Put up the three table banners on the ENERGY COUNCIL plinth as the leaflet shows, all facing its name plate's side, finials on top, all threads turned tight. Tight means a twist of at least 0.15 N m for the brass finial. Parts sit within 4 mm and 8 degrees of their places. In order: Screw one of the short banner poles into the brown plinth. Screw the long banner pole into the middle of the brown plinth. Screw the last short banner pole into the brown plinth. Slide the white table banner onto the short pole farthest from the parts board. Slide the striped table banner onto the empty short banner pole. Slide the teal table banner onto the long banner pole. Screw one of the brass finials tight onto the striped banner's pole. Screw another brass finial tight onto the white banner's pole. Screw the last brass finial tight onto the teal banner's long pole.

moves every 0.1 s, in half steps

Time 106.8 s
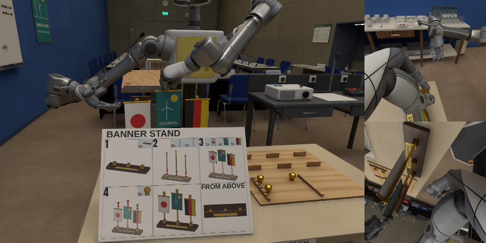C518 R426556509594467491534593516104t509490633i525612635m507613635r489613631e381566595 L487548499482581556596502527001t517461634i517436636m507452568r489454560e583470522

Lt504464482
Lt503472488i506528487
Lt501490497i502510497
Lt500501500i500499500
hold
Lt500501500
Li500500499
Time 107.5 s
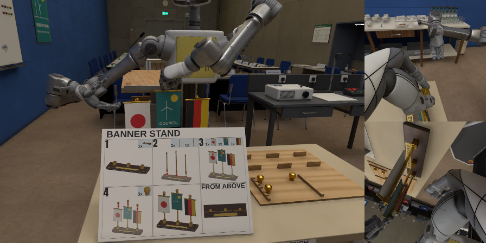C518 R426556509594467491534593516104t509490633i525612635m507613635r489613631e381566595 L487549499483581556596502527004t516463634i517434636m507452568r489454560e583470522

L503500505t500502500i500498500
Lt499507500i499494500m500501503r500501503
L501498502t498511500i499491500m500503505r500502506
Lt499507500i500494500m499501507r500503507
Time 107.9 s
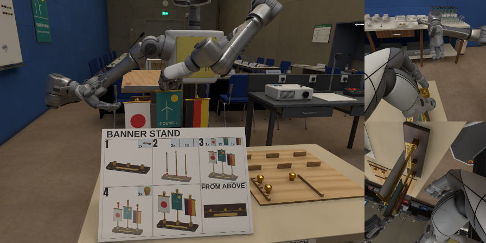C518 R426556509594467491534593516104t509490633i525612635m507613635r489613631e381566595 L487549499483581555596502527010t516468634i516430636m507452570r489454562e583470522

Li500498500m499500504r500502507
Li500501500m500500503
L503496503m500500502r500500503
L504488499m500500502
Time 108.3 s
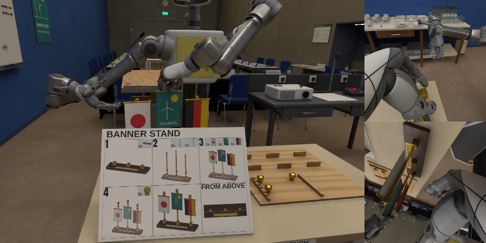C518 R426556509594467491534593516104t509490633i525612635m507613635r489613631e381566595 L487549499483581556596502527017t515473634i516426636m507454576r489457570e583470522

L506480491m500500502
L508470486t500499500m500500502r500500501
L509462482m500500502
L508456479m500500502
